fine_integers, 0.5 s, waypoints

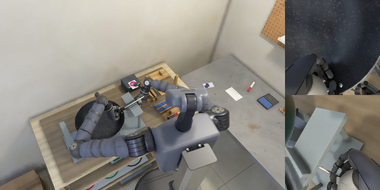R 482 86 96, -83 29 -48, 56 49 -67, 0, tips 18 42 105, 19 56 107, 7 45 63, -11 43 56, -22 42 51. L 461 206 167, 16 -83 -53, 28 -48 83, 1, tips 18 -35 105, 19 -58 106, 7 -44 72, -10 -40 64, -21 -39 58. Base. Camera -417 386 1478, 58 -22 -78, -33 -94 2
48176,8565,9556,-11865,-17190,3258,0,1753,4165,10519,1872,5569,10708,688,4494,6290,-1055,4319,5628,-2208,4202,5122,46096,20630,16702,20902,3984,23,60,1786,-3545,10510,1857,-5815,10603,666,-4396,7174,-998,-4044,6436,-2119,-3895,5771,0,0,0

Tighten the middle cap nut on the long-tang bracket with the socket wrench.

48422,8668,9163,-14879,-19258,-2267,0,2236,6461,8914,2772,2567,7607,687,4491,6288,-985,4252,5577,-2167,4206,5124,45894,20524,16791,20937,4035,31,378,1761,-3380,10662,1820,-6081,10813,662,-4397,7445,-1001,-4004,6596,-2099,-3894,5931,0,-11,1
